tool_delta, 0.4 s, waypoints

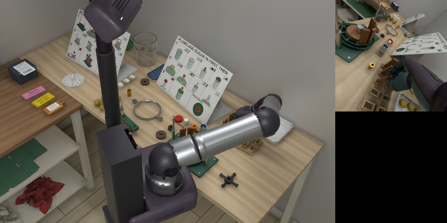R 350 1279 1261, 1 100 0, -78 1 63, 6, tips 15 36 125, 21 57 125, 3 56 123, -10 40 66, -22 39 59. Base. Camera 1391, 1 68 73, 100 -1 0

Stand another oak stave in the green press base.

R524510434500500495494t500507498i500496499m500496498r500500500l500500500 B500500500
